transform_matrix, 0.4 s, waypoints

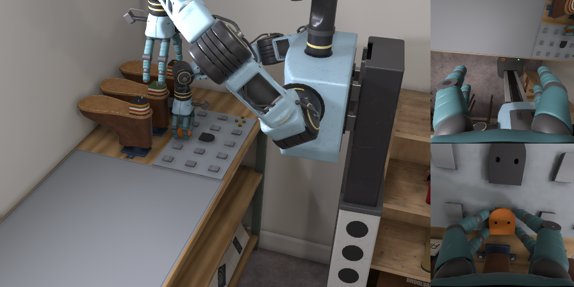R 506 -320 19, 0 0 -100, -4 100 0, 41, tips 19 -28 131, 19 29 131, -19 30 131, -19 -30 131. L 404 139 485, 0 0 -100, 0 -100 0, 112, tips 19 66 131, 19 -66 131, -19 -66 131, -19 66 131. Base. Camera -43 1357 1088, 21 -82 -54, -97 -26 2
right matrix: -0.999 -0.038 0.003 0.506 -0.038 0.999 0.001 -0.320 -0.003 0.001 -1.000 0.019; gripper: 0.041; thumb: 0.019 -0.028 0.131; index: 0.019 0.029 0.131; middle: -0.019 0.030 0.131; ring: -0.019 -0.030 0.131
left matrix: 1.000 0.000 -0.002 0.404 0.000 -1.000 0.001 0.139 -0.002 -0.001 -1.000 0.485; gripper: 0.112; thumb: 0.019 0.066 0.131; index: 0.019 -0.066 0.131; middle: -0.019 -0.066 0.131; ring: -0.019 0.066 0.131
base: 0.000 0.000 0.000

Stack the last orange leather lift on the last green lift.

right matrix: -0.999 -0.034 0.002 0.506 -0.034 0.999 0.001 -0.320 -0.002 0.001 -1.000 0.048; gripper: 0.020; thumb: 0.019 -0.023 0.131; index: 0.019 0.022 0.130; middle: -0.019 0.024 0.130; ring: -0.019 -0.025 0.130
left matrix: 1.000 0.001 -0.001 0.404 0.001 -1.000 0.001 0.138 -0.001 -0.001 -1.000 0.484
